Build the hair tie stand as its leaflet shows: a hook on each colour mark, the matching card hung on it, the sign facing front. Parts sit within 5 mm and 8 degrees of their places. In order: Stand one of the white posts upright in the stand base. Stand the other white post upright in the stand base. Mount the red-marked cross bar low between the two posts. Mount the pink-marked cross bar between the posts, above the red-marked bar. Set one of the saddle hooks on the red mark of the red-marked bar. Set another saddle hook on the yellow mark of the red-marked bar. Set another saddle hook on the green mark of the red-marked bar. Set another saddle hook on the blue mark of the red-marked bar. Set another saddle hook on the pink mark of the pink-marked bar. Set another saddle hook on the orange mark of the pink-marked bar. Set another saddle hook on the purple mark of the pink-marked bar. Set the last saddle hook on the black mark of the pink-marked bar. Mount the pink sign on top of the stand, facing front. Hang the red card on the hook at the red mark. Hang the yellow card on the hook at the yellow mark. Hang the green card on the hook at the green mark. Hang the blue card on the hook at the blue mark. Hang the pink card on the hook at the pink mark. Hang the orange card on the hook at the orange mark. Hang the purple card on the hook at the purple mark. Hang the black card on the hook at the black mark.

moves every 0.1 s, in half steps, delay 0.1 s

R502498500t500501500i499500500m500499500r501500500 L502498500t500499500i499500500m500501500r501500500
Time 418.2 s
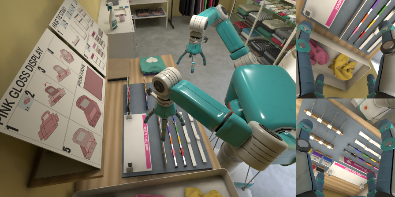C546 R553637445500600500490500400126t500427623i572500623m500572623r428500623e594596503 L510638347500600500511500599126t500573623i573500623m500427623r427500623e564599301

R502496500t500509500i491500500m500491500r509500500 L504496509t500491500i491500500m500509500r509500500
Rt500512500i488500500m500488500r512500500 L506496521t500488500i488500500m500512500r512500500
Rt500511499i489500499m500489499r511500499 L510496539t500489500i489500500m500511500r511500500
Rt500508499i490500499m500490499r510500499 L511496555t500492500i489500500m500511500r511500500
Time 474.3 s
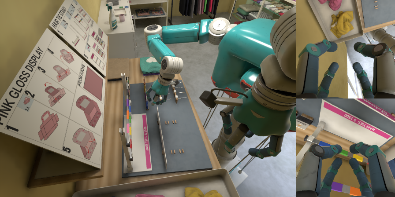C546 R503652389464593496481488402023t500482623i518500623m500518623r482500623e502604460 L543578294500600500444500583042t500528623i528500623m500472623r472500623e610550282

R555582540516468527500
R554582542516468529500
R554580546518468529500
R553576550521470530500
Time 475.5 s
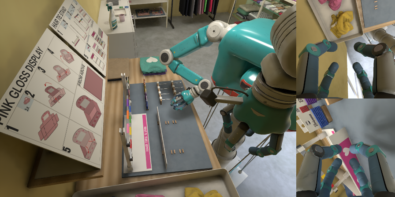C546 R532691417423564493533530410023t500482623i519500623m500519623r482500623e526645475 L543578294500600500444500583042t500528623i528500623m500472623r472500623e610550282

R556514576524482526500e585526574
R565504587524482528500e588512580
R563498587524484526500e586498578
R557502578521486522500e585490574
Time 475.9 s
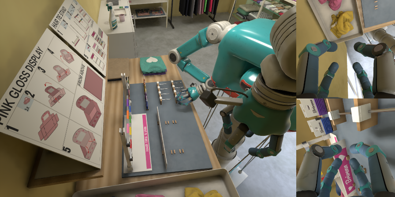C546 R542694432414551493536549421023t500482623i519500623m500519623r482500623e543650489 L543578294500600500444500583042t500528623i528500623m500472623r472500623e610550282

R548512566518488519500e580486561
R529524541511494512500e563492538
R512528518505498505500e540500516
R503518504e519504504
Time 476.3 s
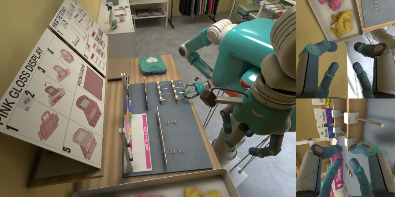C546 R552696445409540491535564431023t500482623i519500623m500519623r482500623e559647502 L543578294500600500444500583042t500528623i528500623m500472623r472500623e610550282

hold
R500500500
hold
R498500500t500501500i499500500m500499500r501500500
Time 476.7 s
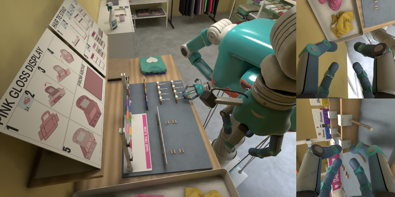C546 R552699446409540491534565432023t500482623i519500623m500519623r482500623e561648503 L543578294500600500444500583042t500528623i528500623m500472623r472500623e610550282

R492506500498500500500t500505498i492500497m500492497r508500497
R483514497t500502500i497500500m500497500r503500500e505500503
R475522497498500502500t500506497i491500496m500491496r509500496e513500505
R473524497t500498501i502500501m500502501r498500501e515500505
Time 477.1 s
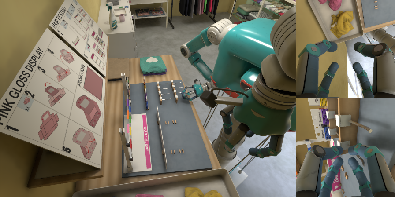C546 R550701446408539491534564431016t500485622i514500622m500514622r486500622e562648503 L543578294500600500444500583042t500528623i528500623m500472623r472500623e610550282

R477518499t500504498i493500497m500494497r506500497e511500504
R484512499t500508496i489500494m500489494r511500494e507500503
Ri487500493m500487493
Rt500495503i508500504m500507504r493500504
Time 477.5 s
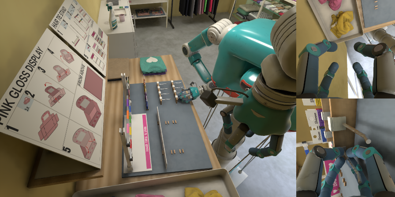C546 R545705445408538491533564431006t500489620i508500619m500509619r492500619e564648504 L543578294500600500444500583042t500528623i528500623m500472623r472500623e610550282

R500498500t500492505i511500505m500511506r489500506
Rt500491504i512500505m500512506r488500506
Rt500497501i505500502m500505502r495500502
Ri501500500m500501500r500500499
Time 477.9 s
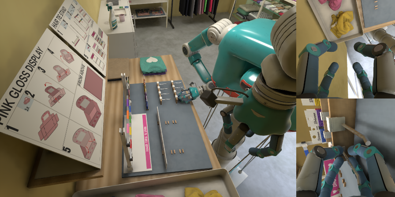C546 R545706445408538491534564431018t500484623i516500623m500516623r484500624e564648504 L543578294500600500444500583042t500528623i528500623m500472623r472500623e610550282

Rt500502500i497500499m500496499r503500499
Rt500505500i494500499m500494499r506500500
Rt500505500m500494500r505500500
Rt500505500i495500500m500495500r505500500
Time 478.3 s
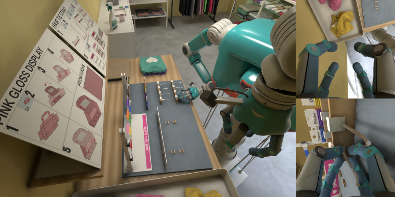C546 R545706445408538491534564431013t500487623i514500623m500513623r487500623e564648504 L543578294500600500444500583042t500528623i528500623m500472623r472500623e610550282

Rt500505500i495500500m500495500r506500500
Rt500505500i495500500m500494500r505500500
Rt500505500i495500500m500494500r506500500
Rt500501500i495500500m500494500r506500500
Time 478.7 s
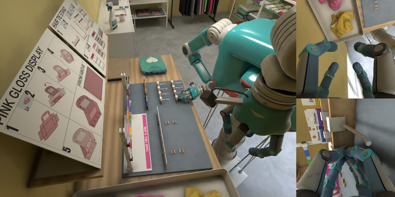C546 R545705445408538491534564431003t500492624i509500623m500508624r492500624e564648504 L543578294500600500444500583042t500528623i528500623m500472623r472500623e610550282

Rt500502499i497500500m500497499r502500499
Rt500505497i494500496m500492495r507500495
Rt500508496i491500494m500489493r510500493
Rm500490494
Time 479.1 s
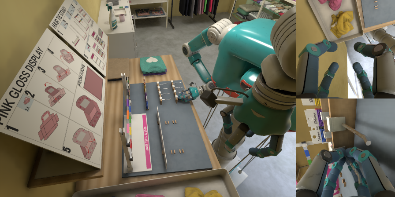C546 R545705445408538491534564431000t500493624i508500624m500506624r493500624e564648504 L543578294500600500444500583042t500528623i528500623m500472623r472500623e610550282

Rr509500495
hold
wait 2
R502480500
R502462500e508484517
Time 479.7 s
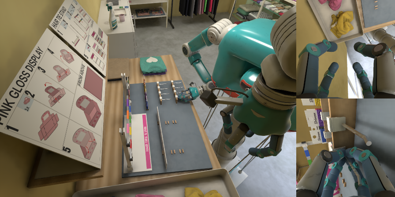C546 R545705445408538491534564431000t500493624i507500623m500506624r494500623e564648504 L543578294500600500444500583042t500528623i528500623m500472623r472500623e610550282

R502456502e517480523
R502462502e512484518
R502474500e504492509
hold
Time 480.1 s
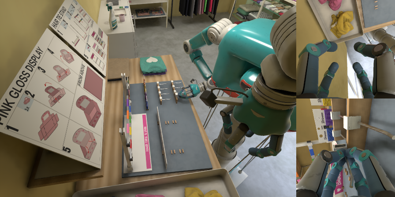C546 R545698445408539491534564431000t500493624i507500623m500506624r494500623e566644508 L543578294500600500444500583042t500528623i528500623m500472623r472500623e610550282

hold
hold
R493494485
R481490465
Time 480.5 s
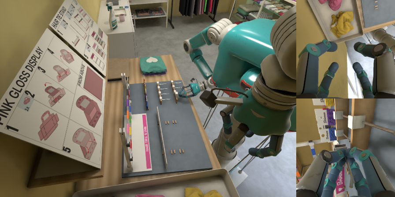C546 R545696445408538491534564431000t500493624i507500623m500506624r494500623e566644508 L543578294500600500444500583042t500528623i528500623m500472623r472500623e610550282

R470484441498500502500
R462480424499500504500
R458478415499502504500t500507496i492499496r508499496e493546448
R456476413499502504500e503546444
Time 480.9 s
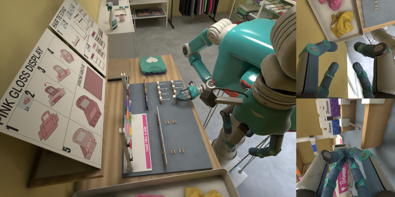C546 R539694433407537491532564431000t500493624i507500623m500506624r494500623e564650502 L543578294500600500444500583042t500528623i528500623m500472623r472500623e610550282

R455474411499500504500
R457474411499500504500
R457474411499500506500
R457476411
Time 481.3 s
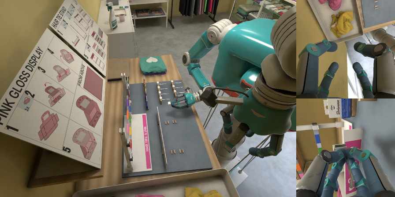C546 R529689414406533491530565430000t500493623i507500623m500506624r494500623e563660488 L543578294500600500444500583042t500528623i528500623m500472623r472500623e610550282

R457474411499500504500
R457474411499500504500e468522415
R457474411499500504500i492499495r508499495e466514413
R455474411499500504500i492499495r508499495e468508415
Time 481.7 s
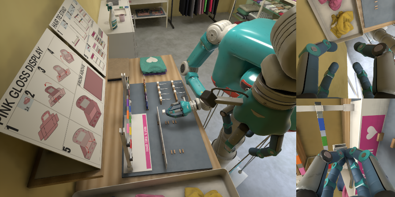C546 R519684394405530491527566430000t500493623i507500623m500506624r494500623e557666470 L543578294500600500444500583042t500528623i528500623m500472623r472500623e610550282

R455474411499500504500i492499495r508499495
R456476413499500504500i492499496r508499496
R456476413499498506500i493499496r508499496
R452476414i493499496r508499496
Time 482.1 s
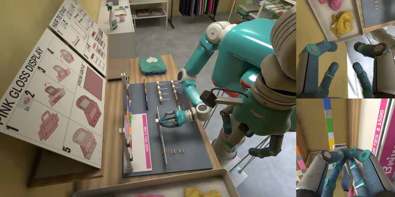C546 R509678375404526492524566429000t500493623i507500623m500506624r494500623e551667451 L543578294500600500444500583042t500528623i528500623m500472623r472500623e610550282

R450476414499500504500i492499496r508499495
R448476417499500504500i492499496r508499495
R446478425499500504500i493499496r508499496
R440484437499500504500i492499496r508499496
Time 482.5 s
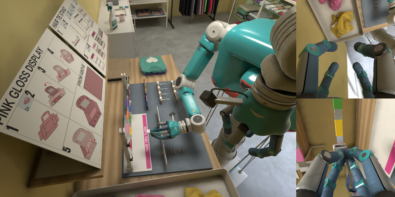C546 R498674356403522491522567429000t500493623i507500623m500506624r494500623e546663432 L543578294500600500444500583042t500528623i528500623m500472623r472500623e610550282

R436494456i492499496r508499496
R438500476i492499496r508499496
R447502490i492498496r508498496
R461500498i493498496r508498496
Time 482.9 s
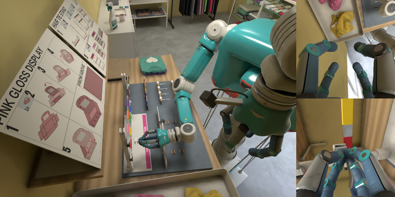C546 R484673345402520492520567429000t500493623i507500623m500506624r494500623e541657422 L543578294500600500444500583042t500528623i528500623m500472623r472500623e610550282

R480498500i493498496r508498496
Ri493498496r508498496
Ri493498496r507498496
Ri492498496r507498496
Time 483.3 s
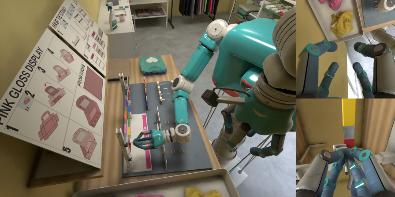C546 R480673344403520491521567429000t500493623i507500623m500506623r494500623e539656421 L543578294500600500444500583042t500528623i528500623m500472623r472500623e610550282

Ri492498496r507498496
Ri492498496r507498496
Ri492498496r507498496
Ri492498496r507498497
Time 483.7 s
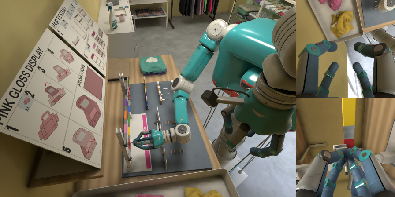C546 R480673344403520491521567429000t500493623i507500623m500506623r494500623e539656421 L543578294500600500444500583042t500528623i528500623m500472623r472500623e610550282

R493500504i492498496r507498497
R497498505i492498496r507498497
R501494504i492498496r507498496
R500492502i492498496m500491495r507498496
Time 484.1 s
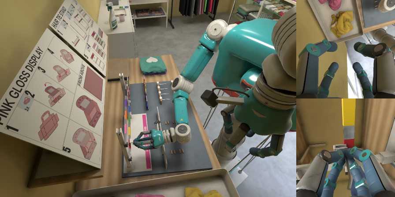C546 R480673344403520491521567429000t500493623i507500623m500506623r494500623e539656421 L543578294500600500444500583042t500528623i528500623m500472623r472500623e610550282

R502490500i492498496r507498496
R504486497i492498496r507498496
R502486498i493498496r507498496
R502492500i493498496r507498496
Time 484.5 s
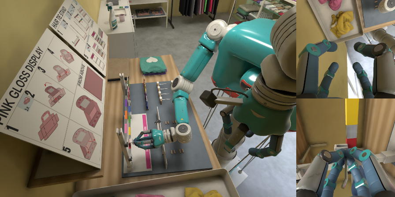C546 R480671344403520491521567429000t500493623i507500623m500506623r494500623e539656421 L543578294500600500444500583042t500528623i528500623m500472623r472500623e610550282

Ri493498496r507498496
Ri493498497r507498496
Ri493498497r507498496
R500498502500500502500t500508496i493498496r507498496
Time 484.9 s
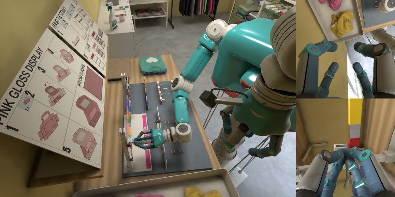C546 R480670344403520491520567429000t500493623i507500623m500506623r494500623e539656421 L543578294500600500444500583042t500528623i528500623m500472623r472500623e610550282

R500500500501498506500i492498496r507498496
R498500500500498510500i492498496r507498496
R496500501500498512500i493498496r507498496
R496502501500498510500i493498496m500491495r507498496
